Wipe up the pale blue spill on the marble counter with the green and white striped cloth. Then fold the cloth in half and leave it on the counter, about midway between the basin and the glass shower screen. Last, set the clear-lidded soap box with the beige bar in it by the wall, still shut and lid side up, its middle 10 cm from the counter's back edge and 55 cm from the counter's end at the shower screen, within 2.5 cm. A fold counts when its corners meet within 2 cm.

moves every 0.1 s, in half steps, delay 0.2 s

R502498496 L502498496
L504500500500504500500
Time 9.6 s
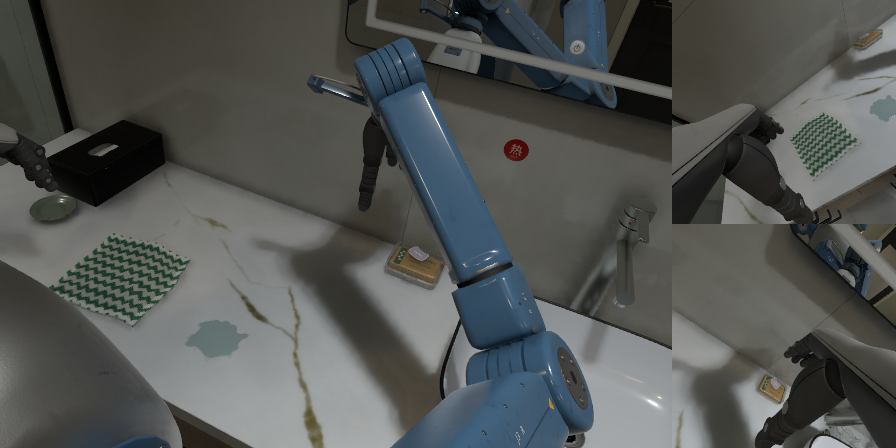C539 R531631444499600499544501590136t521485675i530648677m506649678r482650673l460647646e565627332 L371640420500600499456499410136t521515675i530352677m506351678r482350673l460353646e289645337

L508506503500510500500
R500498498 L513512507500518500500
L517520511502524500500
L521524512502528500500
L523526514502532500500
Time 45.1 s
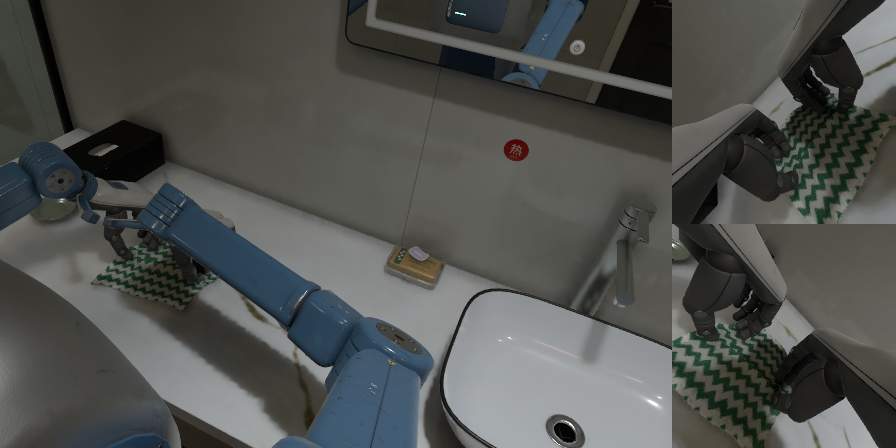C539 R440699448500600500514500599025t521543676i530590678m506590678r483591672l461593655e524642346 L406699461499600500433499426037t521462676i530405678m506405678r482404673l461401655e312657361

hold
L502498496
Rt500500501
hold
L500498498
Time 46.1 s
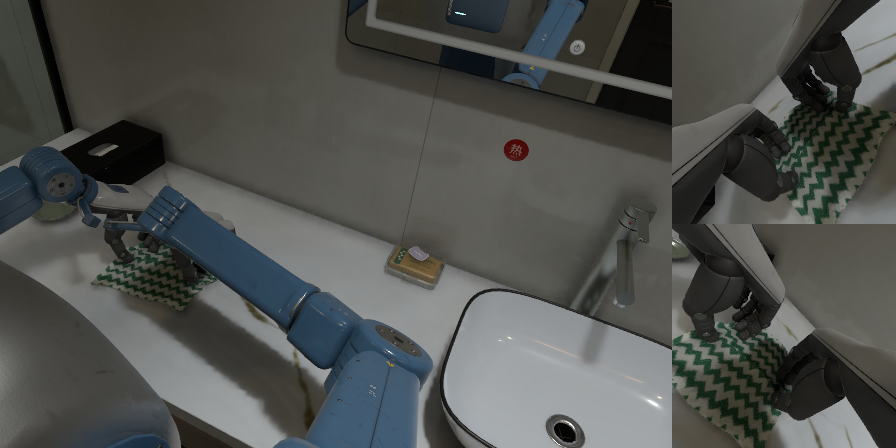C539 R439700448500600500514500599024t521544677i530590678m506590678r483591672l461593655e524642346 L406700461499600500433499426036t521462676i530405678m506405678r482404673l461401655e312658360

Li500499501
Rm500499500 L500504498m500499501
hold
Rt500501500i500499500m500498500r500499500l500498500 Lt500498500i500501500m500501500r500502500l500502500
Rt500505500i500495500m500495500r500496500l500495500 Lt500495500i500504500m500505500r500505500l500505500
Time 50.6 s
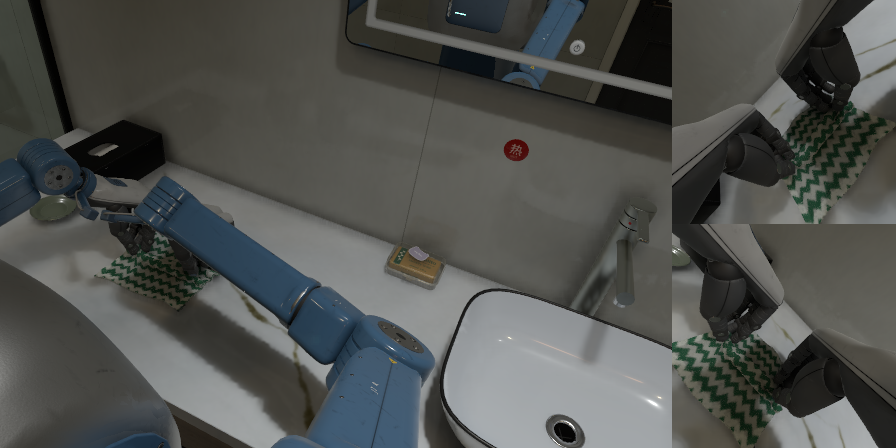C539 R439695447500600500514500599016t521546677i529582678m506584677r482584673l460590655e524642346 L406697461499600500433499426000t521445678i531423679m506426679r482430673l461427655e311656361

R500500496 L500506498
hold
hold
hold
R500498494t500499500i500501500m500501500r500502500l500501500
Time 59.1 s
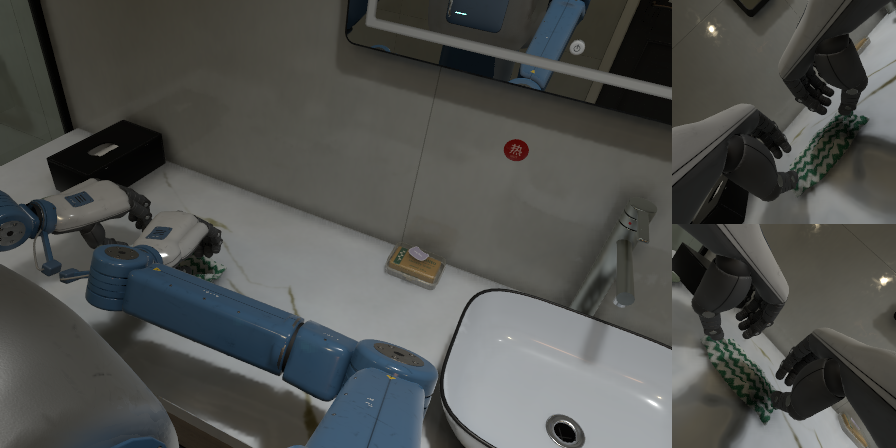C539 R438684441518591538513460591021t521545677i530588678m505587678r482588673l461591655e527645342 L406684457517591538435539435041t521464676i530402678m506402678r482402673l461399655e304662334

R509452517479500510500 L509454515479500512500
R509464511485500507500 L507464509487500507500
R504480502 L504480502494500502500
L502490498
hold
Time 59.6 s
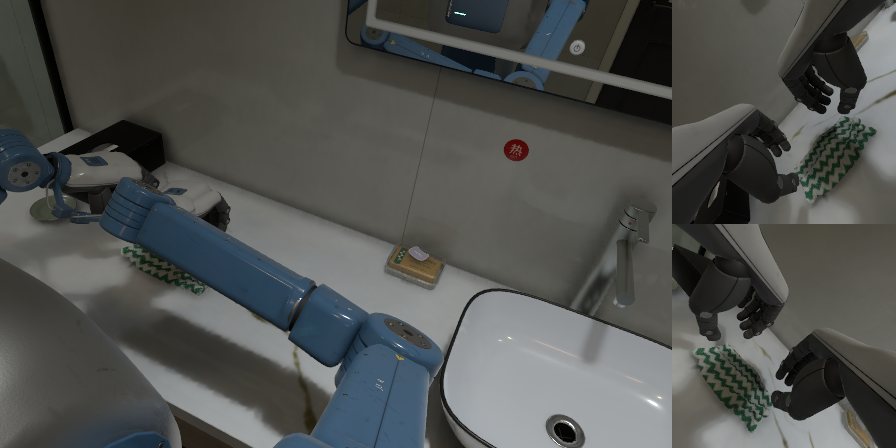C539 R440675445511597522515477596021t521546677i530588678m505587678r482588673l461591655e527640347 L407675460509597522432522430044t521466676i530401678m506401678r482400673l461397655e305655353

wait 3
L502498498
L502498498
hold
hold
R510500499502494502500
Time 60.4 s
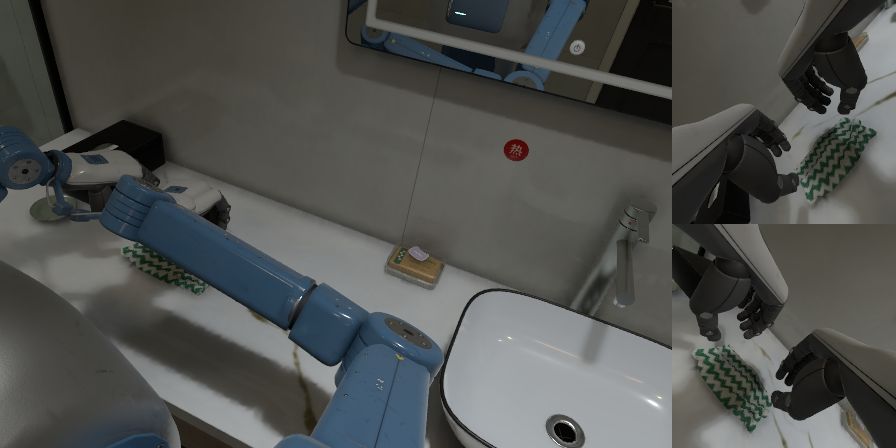C539 R439675445511597522515476596021t521546677i530588678m505587678r482588673l461591655e527640347 L407675460509597522432523430044t521466676i530401678m506401678r482400673l461397655e305656353

R520504500506488503500
R532510501508480505500e560500473
R540514501510476505500e573498466
R546514502513472507500
R550518502513468509500 L500498498
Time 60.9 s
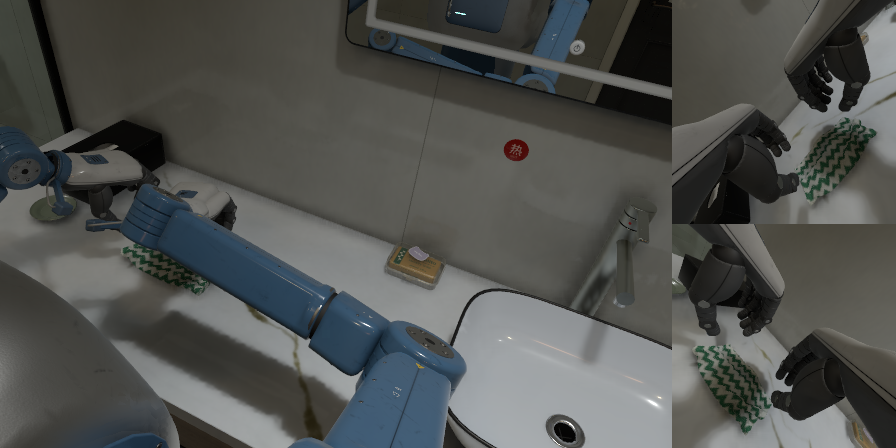C539 R444677446506596528504471596021t521546677i530588678m505587678r482588673l461591655e538640342 L407675460510597522432523430044t521466676i530401678m506401678r482400673l461397655e305656353

R552518504513466509500
R552518504515466509500
R552518504515466509500
R552520504515468509500e569478456
R555518505515468509500e563470463
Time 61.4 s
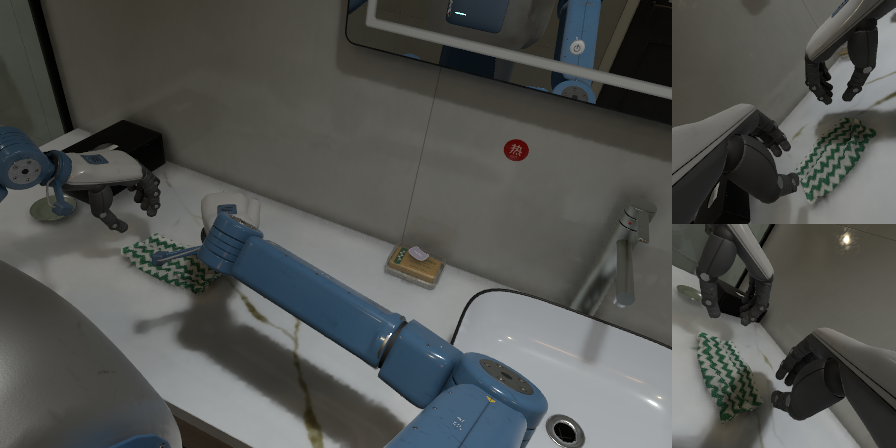C539 R456682448490592539478460589021t521546677i530588678m505587678r482588673l461591655e559638328 L407675460510597522432523430044t521466676i530401678m506401678r482400673l461397655e305656353

R553518506513466509500e556466469
R553518506513466511500e548462478
R553518506513468511500e541452491
R551518506513470509500
R547514506511474507500
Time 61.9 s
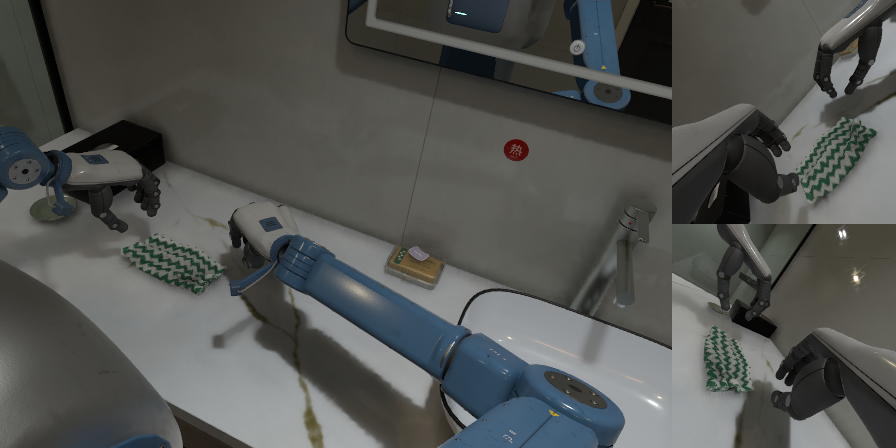C539 R468687450472585544457447573021t521546677i530588678m505587678r482588673l461591655e573629321 L407675460509597522432523430044t521466676i530401678m506401678r482400673l461397655e305655353

R541512505508478505500
R532510503506480505500
R524508500504486504500
R516504501504490502500
R508500499
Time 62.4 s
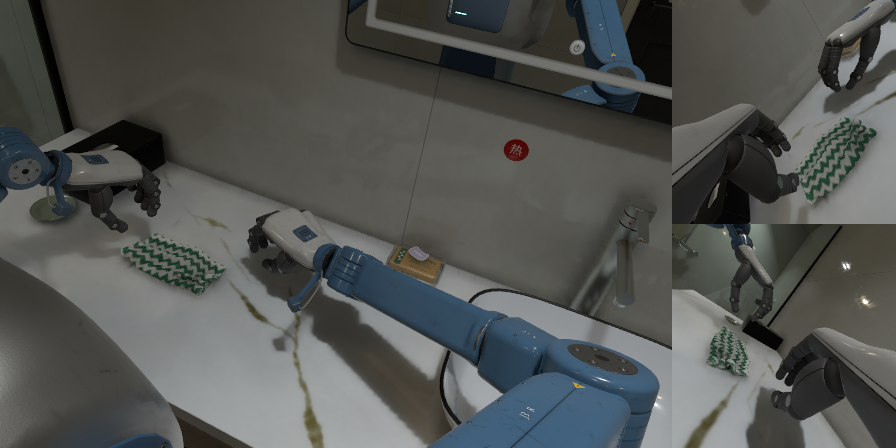C539 R477690452459580544447440559021t521546677i530588678m505587678r482588673l461591655e577619324 L407675460509597522432523430044t521466676i530401678m506401678r482400673l461397655e305655353

hold
R502500496
hold
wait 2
R505492488496506500500 L514496497500504502500t500503500i500497500m500497500r500497500l500497500
R512486475492514501500 L528496498500508502500t500507500i500493500m500494500r500493500l500493500
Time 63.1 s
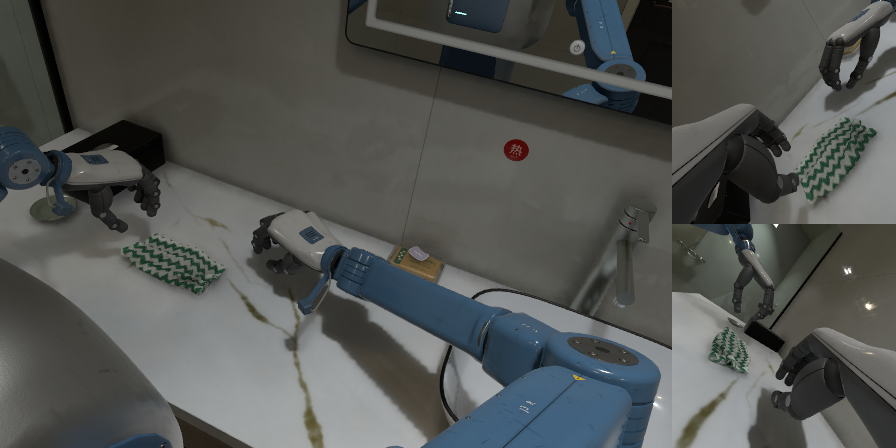C539 R478690452458579544445439557021t521546677i530588678m505587678r482588673l461591655e577618324 L407675460509597522432523430044t521466676i530401678m506401678r482400673l461397655e305655353

R517482462488520501500 L546494500500512504500t501510500i500490500m500491500r500490500l500490500
R522480456486522501500 L558492501502514504500t501511500i500489500m500489500r500489500l500489500
R524476450484526501500 L572490502502518504500t500511500i500489500m500489500r500489500l501491500
R528476446482530502500 L584490501502522504500t500512500i500489500m500489500r500489500l500489500
R527476444480530502500 L595490502502524504500t500512500i500489500m500489500r500489500l500489500e565510563
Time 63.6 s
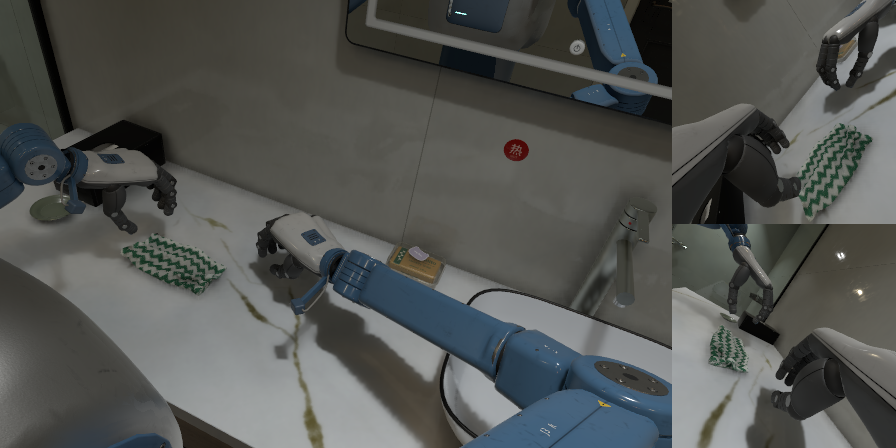C539 R483686443465584542458446573021t521546677i530588678m505587678r482588673l461591655e583621313 L420675461508597522424520438069t521478676i530388678m506388678r482387673l461384655e311655363

R528474446480530502500 L601490504502526504500t500512500i500489500m500489500r500489500l501494500e576512564
R526474446482530499500 L605490503502526504500t500511500i500489500m500489500r500489500l501495499
R526476446482530499500 L607488503502526502500t500511500i500489500m500489500r500489500l500490496
R526476446480530500500 L604490501502528504500t500511500i500489500m500489500r500489500l499488495
R528476446480530500500e513488485 L604490501502528504500t500511500i500489500m500489500r500489500l500489495
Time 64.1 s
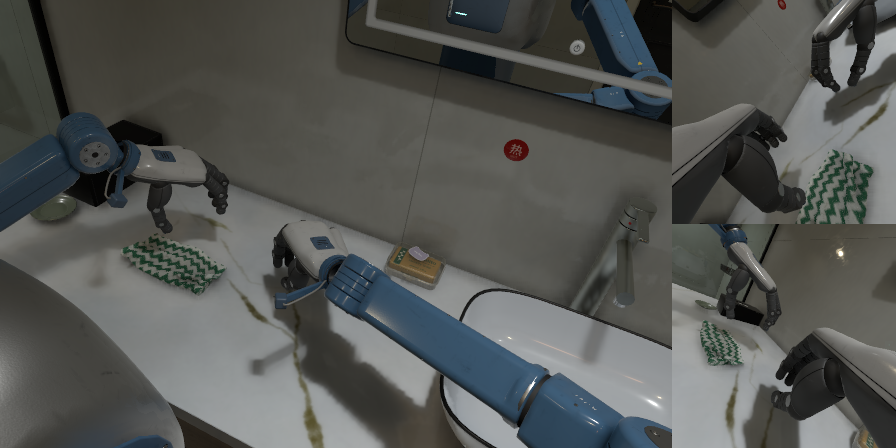C539 R490681429475590535482460590021t521546677i530588678m505587678r482588673l461591655e588626299 L446673463508597521411517457105t521496677i530370679m506371678r482370673l461370654e329656379

R526476446480530500500e511484491 L606492501502528504500t500511500m500489500r500489500l499488495
R528476446480530500500e510484495 L606494499502528502500t500511499i500490499m500489500r500490500l499488494
R528476448478530500500 L606494497504528502500t500508499i500492499m500491500r500491500
R528476448478530500500 L606496495504528504500l499493496
R526476448478530500500 L606496493502526504500i500498499
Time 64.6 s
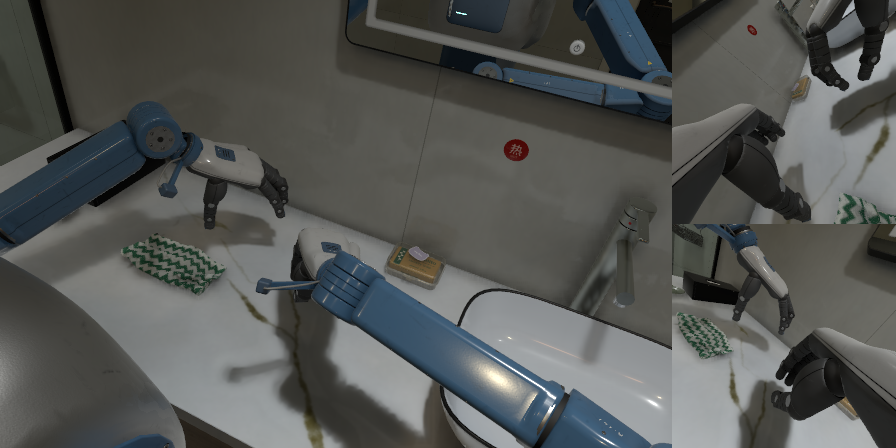C539 R498676416482595526506475597021t521546677i530588678m505587678r482588673l461591655e591624294 L470672463508598520403513479136t521513676i530355678m505355678r482354673l461359649e352654393

R526476448478530500500 L606498491502524502500
R526478452480528500500 L604500491502522502500
R523480458482524498500e503482514 L604500491502522502500
R519482464484520499500e503482514 L603502489502524502500
R514484471486516499500e499486516 L603504487504524502500
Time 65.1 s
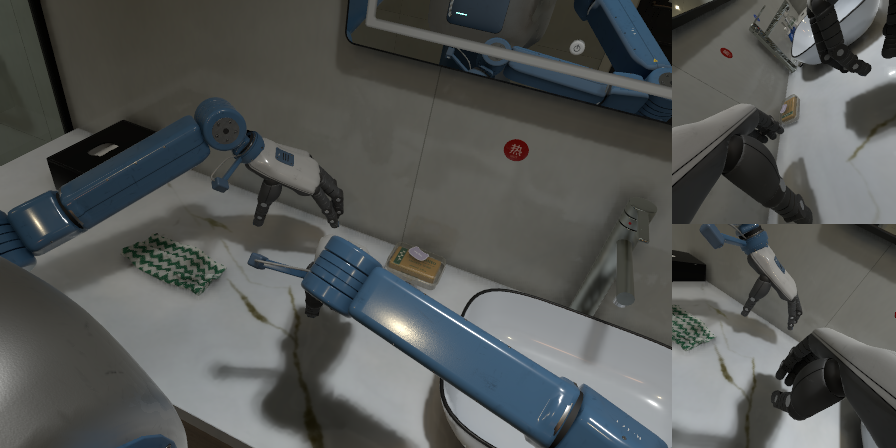C539 R506670400486598512535493594021t521546677i530588678m505587678r482588673l461591655e593622293 L500673462508598519400508504136t521515675i530351677m505351678r482350673l461357648e377649402

R510490479488512499500e499492514 L603506485504522502500
R505492486492508499500 L605504485502522502500
L603504485502524502500
R498496498 L603504483502524502500
L595504484502520502500
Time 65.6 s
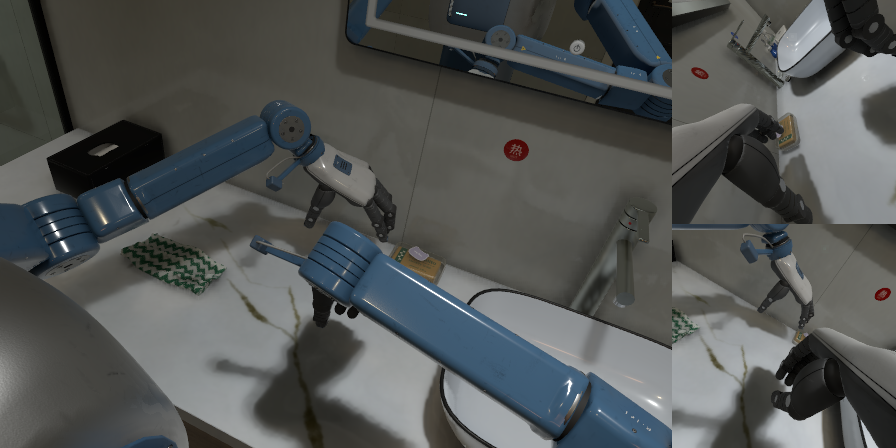C539 R509668395487599506544500590021t521546677i530588678m505587678r482588673l461591655e593620295 L528675460508598519403503526136t521515675i530351677m505351678r482350673l461357648e403640406

L585504485502518502500
L571504488504516500500
L559502489504514500500
L542502493502510500500
L528500494502506500500
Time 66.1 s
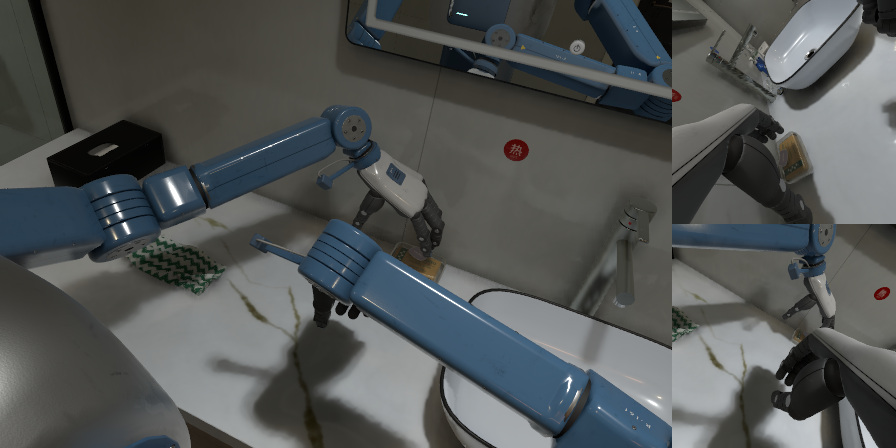C539 R509667395487599505544501590021t521546677i530588678m505587678r482588673l461591655e593619295 L549676457508598519409500541136t521515675i530351677m505351678r482350673l461357648e426629404

L512500495
hold
L496496498500500498500
hold
hold
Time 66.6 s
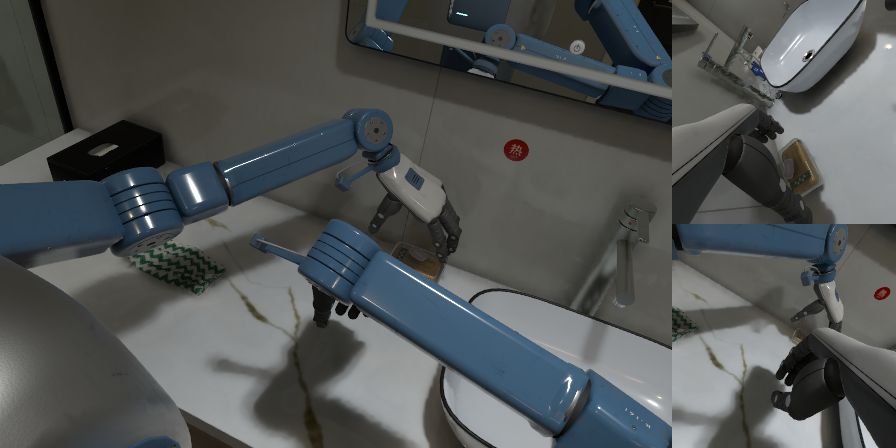C539 R509667395487599505544501590021t521546677i530588678m505587678r482588673l461591655e593619295 L553677456508598519410499544136t521515675i530351677m505351678r482350673l461357648e431626403

hold
hold
R496500500 L496496498
hold
hold
R496496498
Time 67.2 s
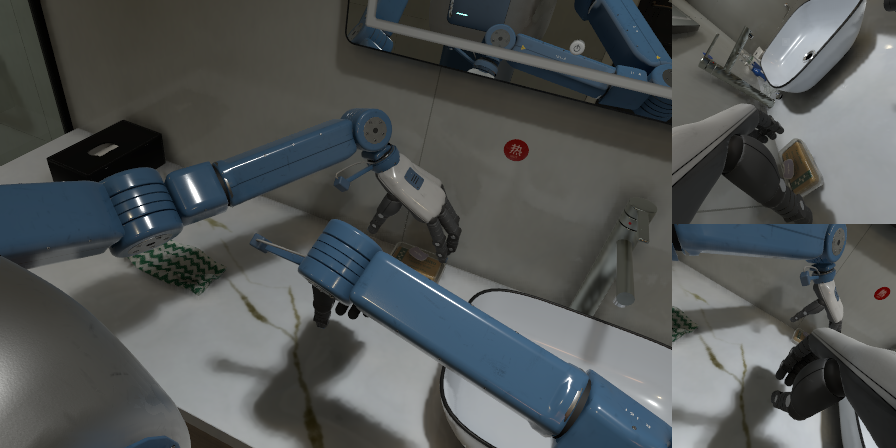C539 R509668395487599505544501590021t521546677i530588678m505587678r482588673l461591655e593620296 L553677456509598519410500544136t521515675i530351677m505351678r482350673l461357648e431627403

hold
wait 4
L498498500
L506508503
L517522507e536472493
L527536510e548456494
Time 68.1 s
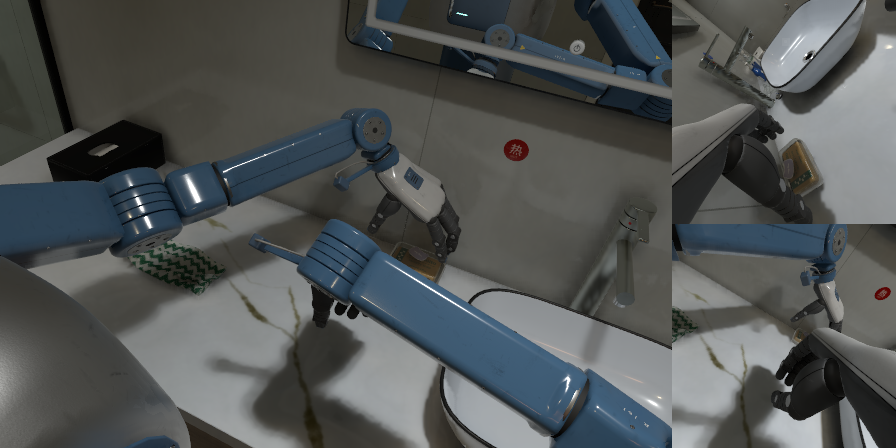C539 R509667395487599505544501590021t521546677i530588678m505587678r482588673l461591655e593620296 L554678457509598519410500544136t521515675i530351677m505351678r482350673l461357648e432626403

L531544513e559444491
L525554510e561450485
L513556507e556460479
L500550502502500498500e545474482
L496538498e539482483
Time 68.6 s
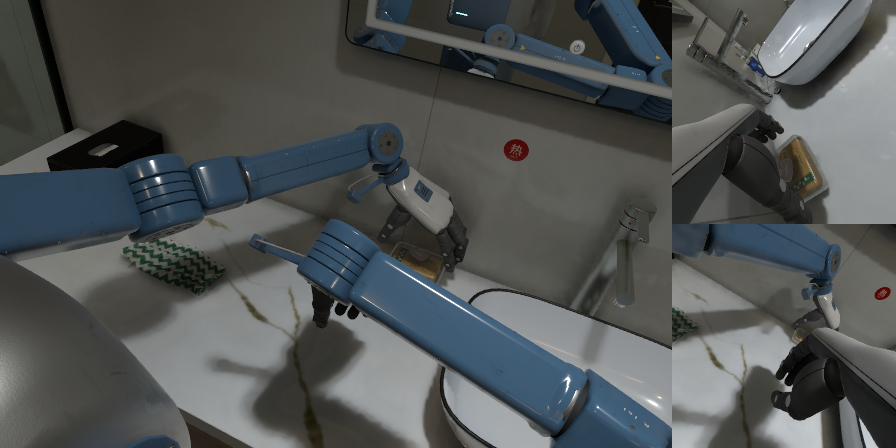C539 R509668395487599505544501590021t521546677i530588678m505587678r482588673l461591655e593619296 L561689459508598518410499544136t521515675i530351677m505351678r482350673l461357648e444616400

L494528499e535484481
L494518497e536482479
L494506497e529484484
Le519488488
hold
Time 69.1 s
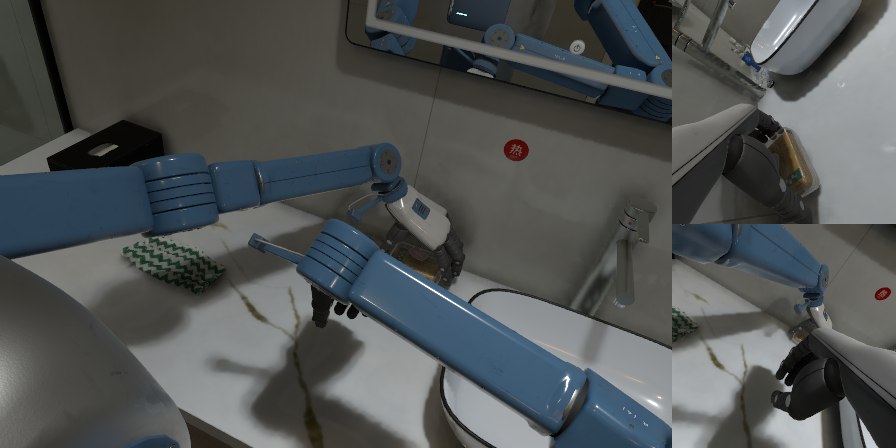C539 R509667395487599505544501590021t521546677i530588678m505587678r482588673l461591655e593619296 L561699460509598519410500544136t521515675i530351677m505351678r482350673l461357648e448613397

R496498500
hold
hold
L493494493
hold
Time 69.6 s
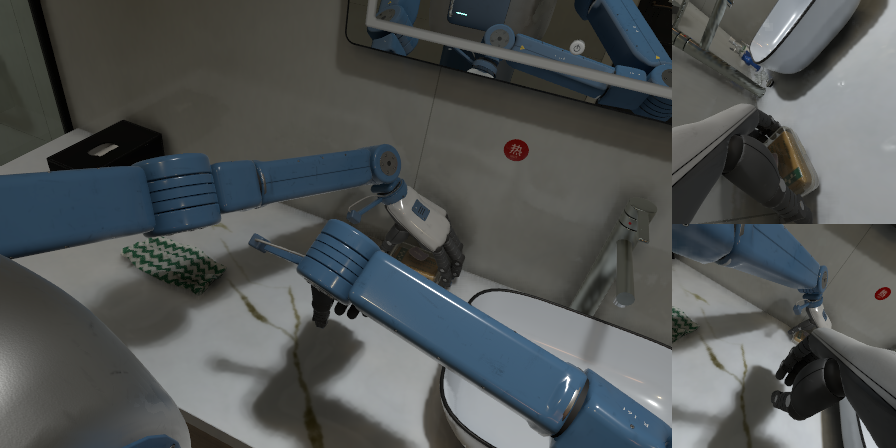C539 R509668395487599505544501590021t521546677i530588678m505587678r482588673l461591655e593619296 L561699460509598519410500544136t521515675i530351677m505351678r482350673l461357648e448613397

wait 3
Lt500492502i500509502m500503500r500504500l500504502
Lt500489502i500512502m500507500r500507500l500506503
Lt500487501i500514501m500510500r500510500
Lt501500500i500499500m500511500r500510500l499502501
Lt500499500i499501500m500499499l499498499
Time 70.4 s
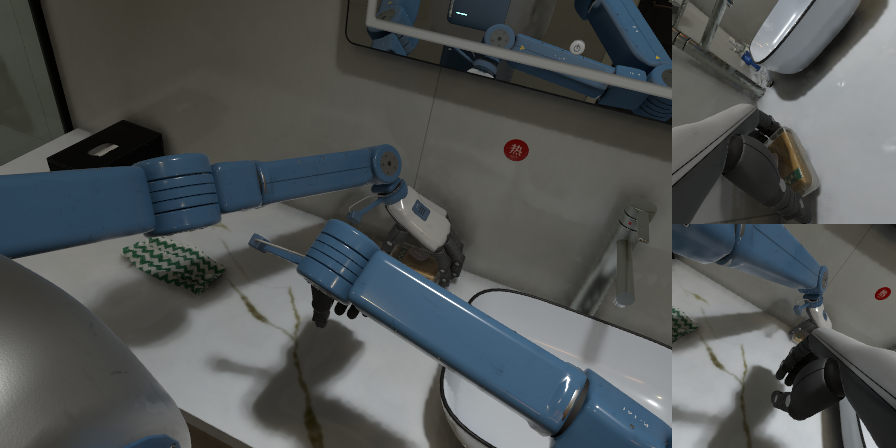C539 R509668395487599505544501590021t521546677i530588678m505587678r482588673l461591655e593619296 L562699460509598519410500544130t521509677i530359678m505356678r482355673l461363651e449613397

Lt500493502i499504501m500497500l499498499
R498498498 Lt500482503i499511502m500497500r500501500
Lt500479503i500510502m500504501r500502500
Li500510502
Li500512502r501503500l499497499
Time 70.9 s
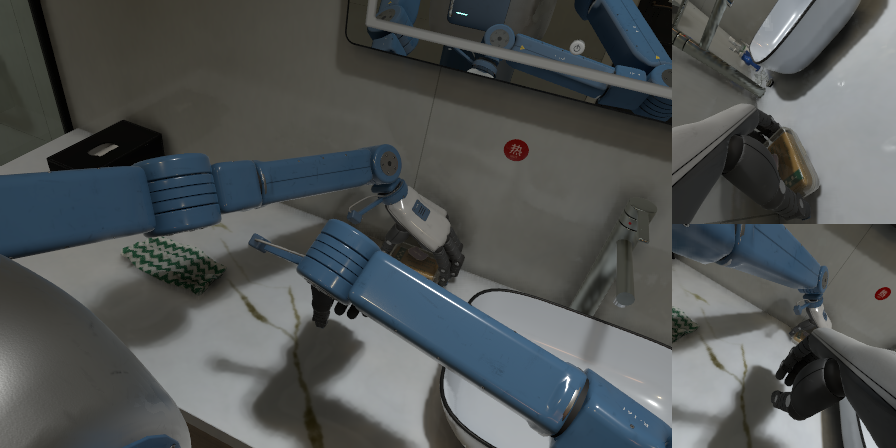C539 R509668395487599505544501590021t521546677i530588678m505587678r482588673l461591655e593619296 L561699460509598519410499544124t521505677i530361678m505359678r482362673l461366652e448613397

Lt500482502r501504500
hold
hold
hold
L489484493
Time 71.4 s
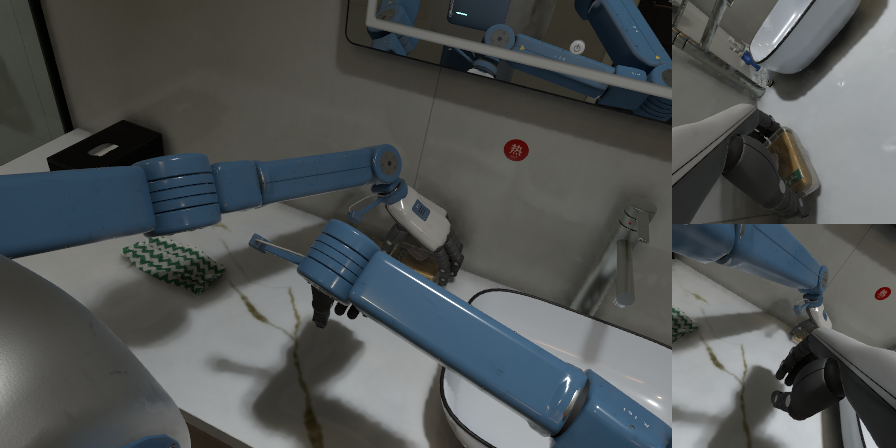C539 R509668395487599505544501590021t521546677i530588678m505587678r482588673l461591655e593619296 L562699460509598519410500544123t521505677i530361678m505360678r482363673l460363651e449613397

L485472489
L477456488e449506536
L469444487e441498543
L450440496m500503500r500504501e431500544
L432446508e425502540
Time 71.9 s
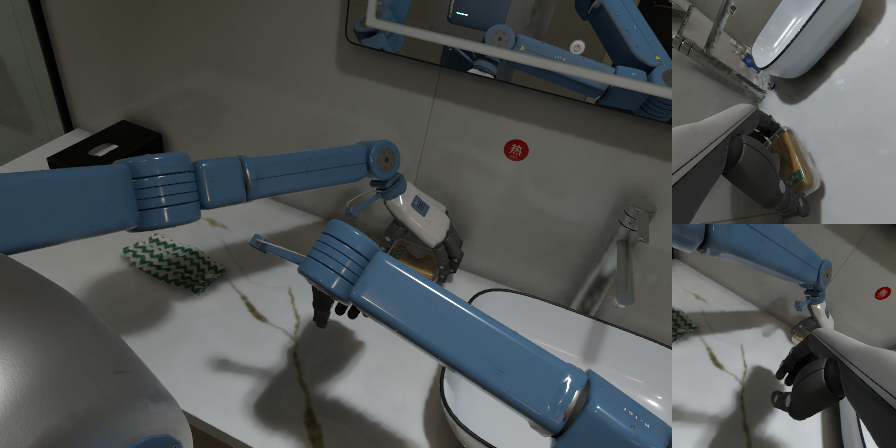C539 R509668395487599506544501590021t521546677i530588678m505587678r482588673l461591655e593620296 L557690458509598520410499544122t521504677i530361678m506360679r482363672l460363651e435616406

L412464525e423504537
L403482536e426508528
L397494545
L399498545
L399496545
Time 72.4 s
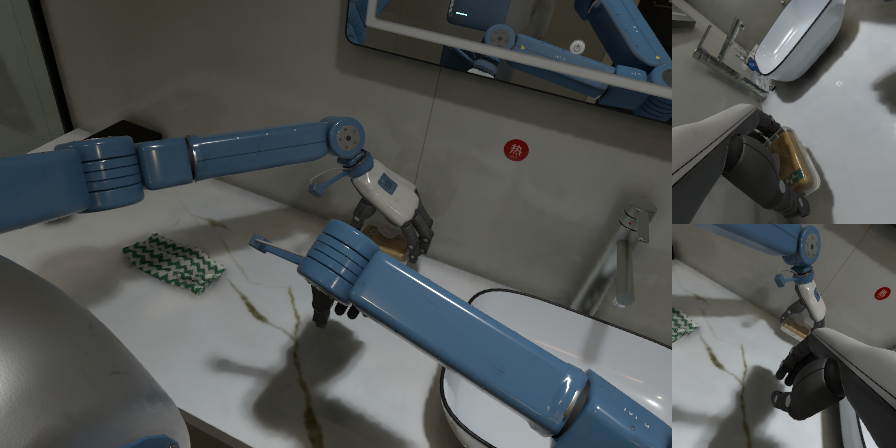C539 R509668395487599506544501590021t521546677i530588678m505587678r482588673l461591655e593620295 L537685465509598520410500544122t521504677i530361678m506360679r482364673l460363651e411618415

L397496545
L397496545
L399496545
L399498543
L397498545
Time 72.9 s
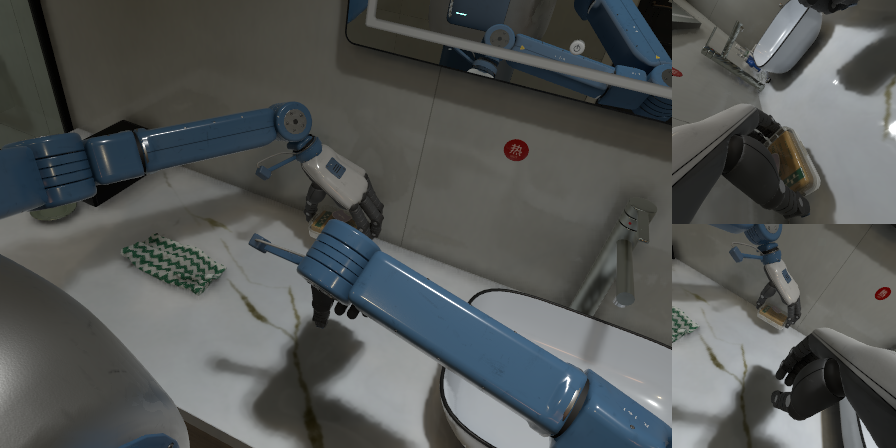C539 R509668395487599505544501590021t521546677i530588678m505587678r482588673l461591655e593620295 L509685477510598519410500544122t521504677i530361678m506360679r482364673l460363651e390621419

L399496545t499483502r501503500e454492508
L399496545e456490506
L399496545e458492503
L399498545e462494501
L401498542e468492503
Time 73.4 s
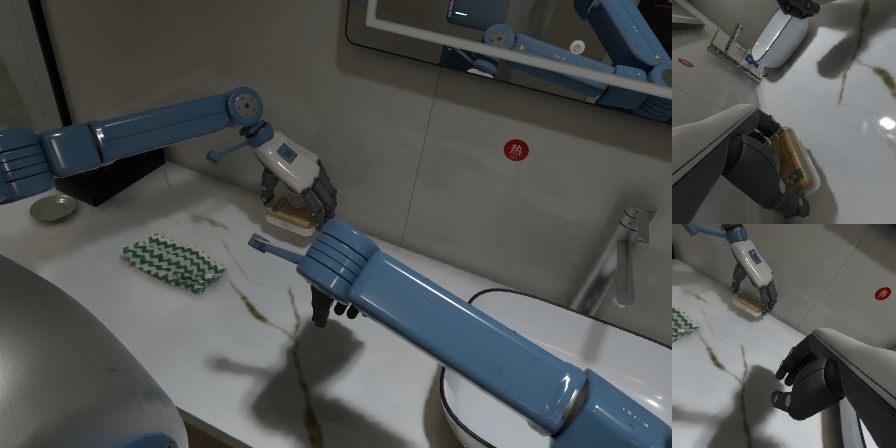C539 R509668395487599505544501590021t521546677i530588678m505587678r482588673l461591655e593620295 L482685489510598519410500544122t521504677i530361678m506360679r482364673l460363651e373620419

L403496542e472490502
L403496540e472488502
L401498542
L401496542
L401494542
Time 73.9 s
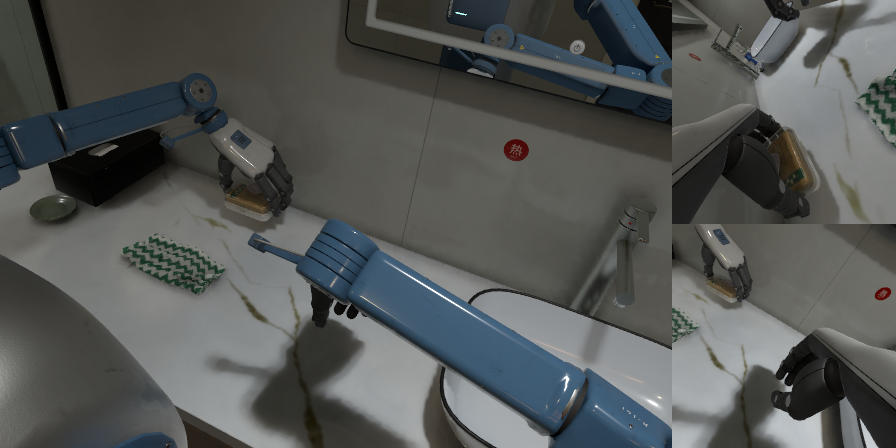C539 R508668395487599505544501590021t521546677i530588678m505587678r482588673l461591655e593620295 L459686500510598519410501544122t521504677i530361678m506360679r482364673l460363651e361618419

L403496540
L405500540
L419512535
L436526531
L462536523
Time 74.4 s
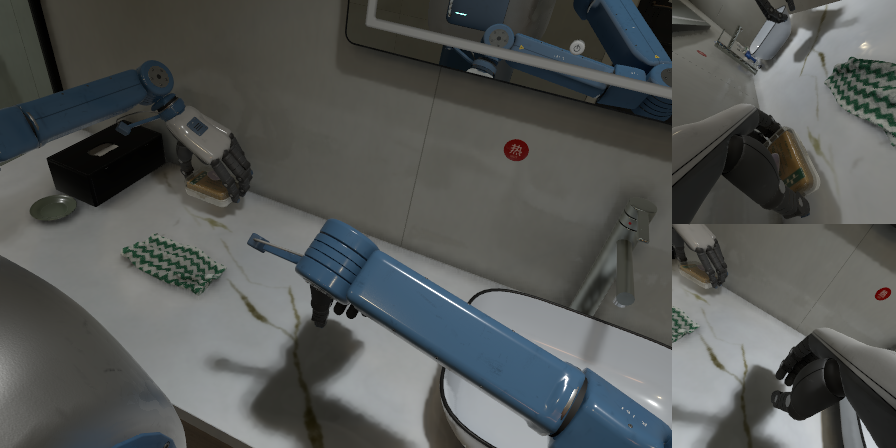C539 R508668395488599505544501590021t521546677i530588678m505587678r482588673l461591655e593620295 L433688512511598519410501544122t521504677i530362678m506360679r482364673l460363651e356616419

L481536516
L497528506
L500518502
L502506498
hold
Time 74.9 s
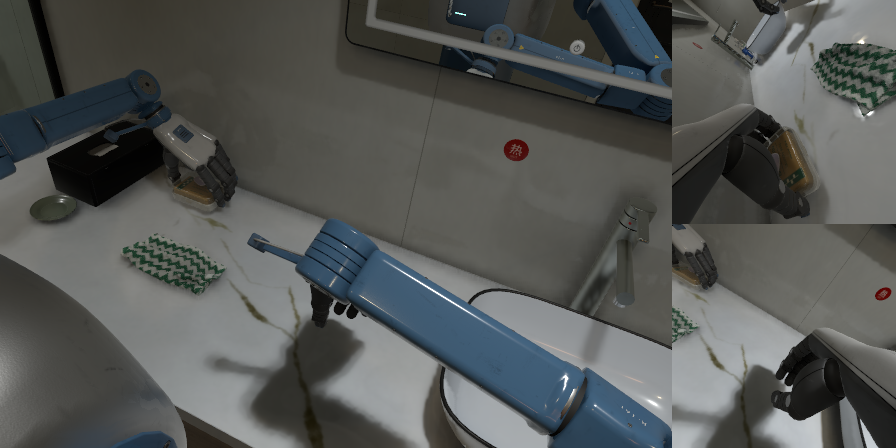C539 R508668395488599505544501590021t521546677i530588678m505587678r482588673l461591655e593620295 L428696516510598518410501544122t521504677i530362678m506360679r482364673l460363651e362617419

L500494496
hold
hold
L502498496
L502502496
L502504496
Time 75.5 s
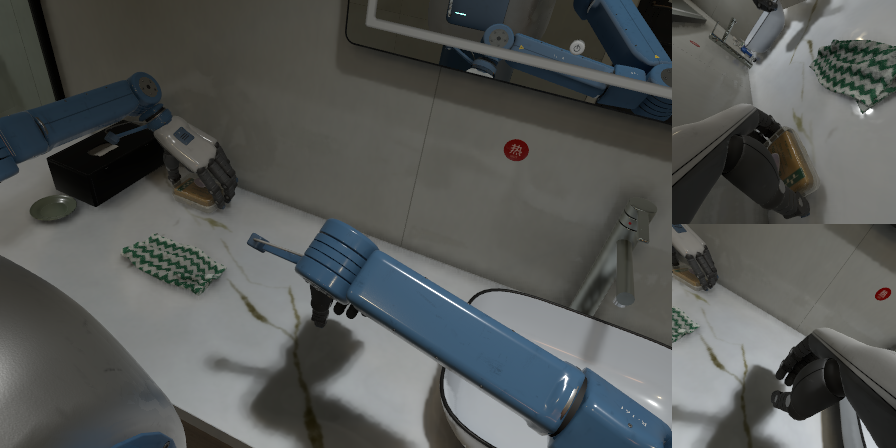C539 R508668395488599505544501590021t521546677i530588678m505587678r482588673l461591655e593620295 L428697516509598519410500544122t521504677i530362678m506360679r482364673l460363651e363617419

L500502496
L500494494
hold
L500494496
hold
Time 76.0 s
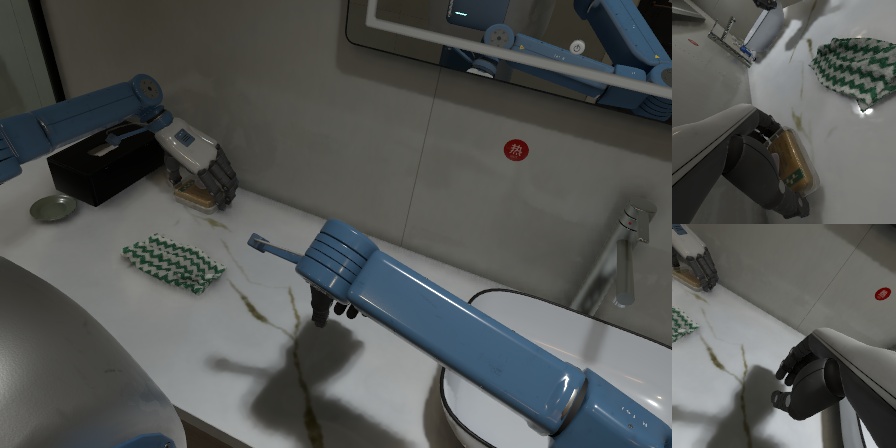C539 R508668395488599505544501590021t521546677i530588678m505587678r482588673l461591655e593620295 L428698516509598519410500544122t521504677i530362678m506360678r482364673l460363651e363618419

hold
hold
L500496496t499486502i499510502m500502500
Lt500494501i500504501m500501500r500501500
Lt500501500i500499500m500499500r500499500
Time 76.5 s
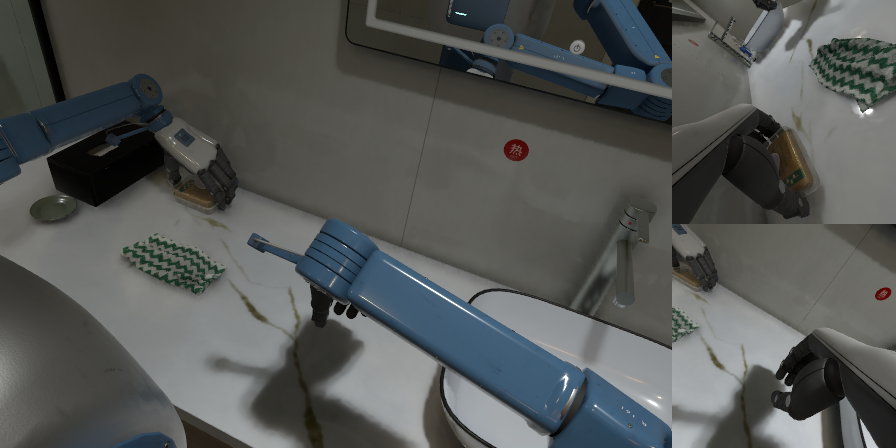C539 R508668395488599505544501590021t521546677i530588678m505587678r482588673l461591655e593620295 L428698516509598519410500544123t521505677i530361678m506360678r482364673l460363651e363618419

Ll500499500
Lm500499500r500499500
Lt500500501i500499500m500499500r500499500l500498499
Lt500501500i500498500m500497500r500497500l500496498
Lt500502500i500497500m500496500r500496500
Lt501501500i500498500m500498500r500497500l499496498
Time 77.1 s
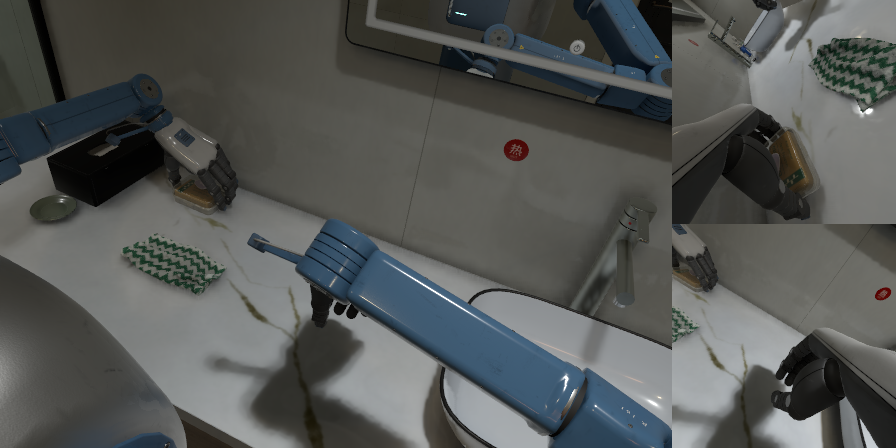C539 R508668395488599505544501590021t521546677i530588678m505587678r482588673l461591655e593620295 L428698516509598519410500544130t520509677i531358678m506358679r482362673l461364651e363618419

L500488496
L500474494i500500501m500501500
L499454492
L497436488r500498500l500495498
L492422479t500501500i499500500m500499500r500496500l500493496
